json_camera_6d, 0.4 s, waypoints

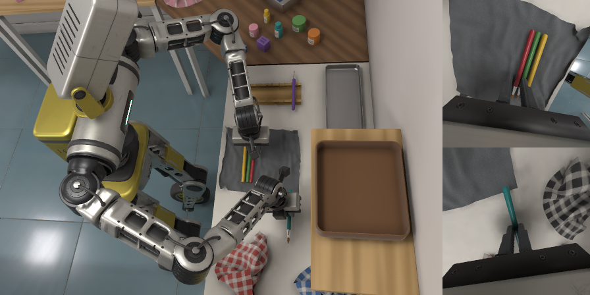R 206 200 1211, 39 44 81, 91 -8 -40, 10. L 110 9 1315, 18 46 87, -98 -1 21, 18. Base. Camera 1222, -17 -45 -88
{"right": {"position": [0.206, 0.200, 1.211], "rotation": [0.113, -0.896, 0.429, 0.913, -0.077, -0.400], "gripper": 0.010}, "left": {"position": [0.110, 0.009, 1.315], "rotation": [-0.105, 0.890, -0.444, -0.978, -0.011, 0.208], "gripper": 0.018}, "base": [0.000, 0.000, 0.000]}

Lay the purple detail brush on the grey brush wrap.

{"right": {"position": [0.152, 0.157, 1.225], "rotation": [0.114, -0.896, 0.430, 0.914, -0.075, -0.399], "gripper": 0.008}, "left": {"position": [0.141, -0.059, 1.325], "rotation": [-0.104, 0.890, -0.443, -0.978, -0.012, 0.206], "gripper": 0.018}, "base": [0.000, 0.000, 0.000]}
